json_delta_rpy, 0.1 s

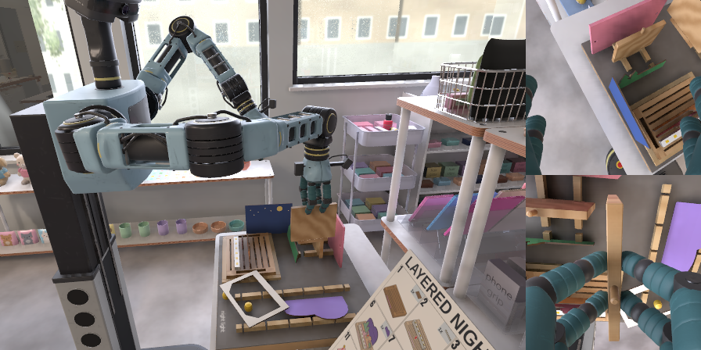R 548 -153 223, -1 -1 -100, 8 -100 1, 3, tips 19 -9 130, 19 10 130, -19 10 131, -19 -9 131. L 474 86 302, 48 -36 -80, -49 -87 9, 112, tips 19 66 131, 19 -66 131, -19 -66 131, -19 66 131. Base. Camera 352 -891 637, 8 92 -39, 99 -10 -2

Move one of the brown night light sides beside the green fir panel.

{"right": {"position": {"x": -0.2, "y": -0.2, "z": -15.9}, "rotation": {"roll": -0.1, "pitch": 0.1, "yaw": -0.2}, "grip": 0.00}}
